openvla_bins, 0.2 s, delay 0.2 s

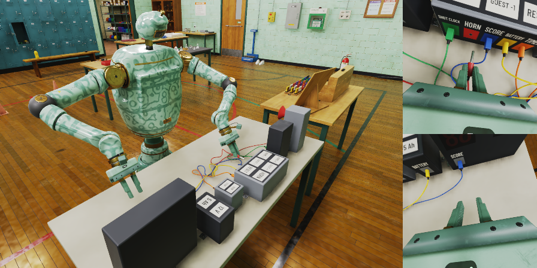R -252 222 891, 44 90 7, -66 37 -66, 30. L 187 107 1250, 43 90 5, -67 35 -65, 12. Base. Camera 754, -1 -88 -47

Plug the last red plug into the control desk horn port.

128 128 128 128 128 128 69 129 129 128 128 128 128 1 128 128 128
